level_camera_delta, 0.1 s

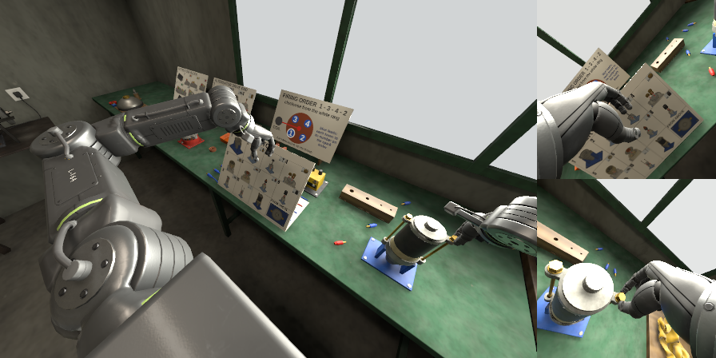R 469 418 211, 0 100 0, 80 0 60, 4, tips 9 29 104, 15 52 106, 5 38 53, -8 35 48, -18 36 43. L -19 346 453, 0 100 0, -76 0 -65, 33, tips 12 -16 105, 20 -62 105, 5 -63 106, -8 -34 55, -18 -33 50. Base. Camera 663, 0 71 71, 100 0 0

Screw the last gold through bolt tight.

R500500499500500500503t500496500i500501499m500500500r500501500l500500500 L500500500500500500501t500500500i500500500r500500499l500500500 B500500500
